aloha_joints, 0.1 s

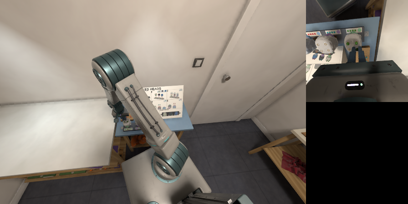R joints -24 35 -6 121 -3 23 43, 477 127 125, 6 -7 -100, 36 93 -4, 7. Torso joints 588. Camera -7 115 816, 59 -29 -75, -44 -90 0
[-0.422, 0.607, -0.102, 2.103, -0.055, 0.403, 0.753, 0.07, 0.588]

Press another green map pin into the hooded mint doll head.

[-0.419, 0.615, -0.101, 2.103, -0.055, 0.399, 0.750, 0.00, 0.587]
